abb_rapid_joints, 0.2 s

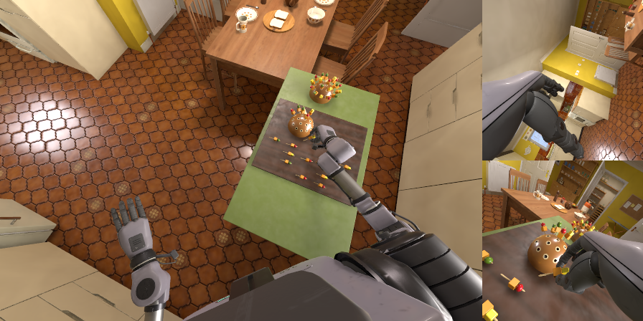R joints -21 38 106 2 -45 59, 422 -482 107, 21 4 -98, 85 -51 16, 0, tips 13 37 124, 22 60 125, 5 44 63, -12 42 56, -28 40 51. L joints -49 23 130 -83 -24 71, 331 315 261, 68 42 -61, -73 29 -62, 96, tips 15 12 123, 26 -105 124, 5 -106 125, -16 -106 122, -40 -102 103. Torso joints 636. Base. Camera 209 -19 840, 29 -11 -95, -35 -94 0
T_ROB_R: MoveAbsJ [-20.9,37.6,105.9,2.2,-44.5,58.7], vmax, fine, tool0;
T_ROB_R: g_MoveTo 0.0;
T_ROB_R: Set_thumb [12.6,37.4,123.5];
T_ROB_R: Set_index [21.6,59.5,124.7];
T_ROB_R: Set_middle [5.0,44.5,62.9];
T_ROB_R: Set_ring [-11.7,41.9,56.1];
T_ROB_R: Set_little [-27.6,39.6,51.2];
T_ROB_L: MoveAbsJ [-48.6,22.5,130.0,-83.0,-23.9,71.4], vmax, fine, tool0;
T_ROB_L: g_MoveTo 96.0;
T_ROB_L: Set_thumb [15.0,12.0,123.1];
T_ROB_L: Set_index [25.9,-105.4,124.4];
T_ROB_L: Set_middle [5.0,-106.2,125.3];
T_ROB_L: Set_ring [-16.1,-106.3,121.7];
T_ROB_L: Set_little [-39.7,-102.0,103.2];
Set_torso [635.9];
Set_base [0.0,0.0,0.0];

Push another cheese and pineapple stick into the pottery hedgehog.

T_ROB_R: MoveAbsJ [-18.1,36.0,106.4,1.1,-46.1,48.7], vmax, fine, tool0;
T_ROB_R: Set_thumb [20.4,62.4,112.5];
T_ROB_R: Set_index [19.6,35.1,113.0];
T_ROB_R: Set_middle [5.0,45.4,62.7];
T_ROB_R: Set_ring [-11.5,41.9,56.1];
T_ROB_R: Set_little [-27.5,40.0,50.8];
T_ROB_L: MoveAbsJ [-48.6,22.5,130.0,-83.0,-23.9,71.3], vmax, fine, tool0;
Set_base [0.2,0.1,0.0];
